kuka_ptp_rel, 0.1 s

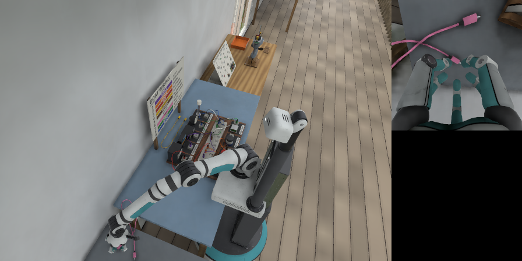R joints -50 69 52 -1 49 -1, 552 576 792, 12 13 -98, 62 77 17, 42, tips 0 -29 147, 27 -9 146, 17 23 146, -17 23 147, -28 -9 146. Torso joints 664. Base. Camera 70 810 2196, 21 -62 -76, -93 -37 4

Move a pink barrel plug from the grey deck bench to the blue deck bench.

PTP_REL {A1 0.01, A2 1.61, A3 -1.38, A4 -0.21, A5 -0.19, A6 1.03}
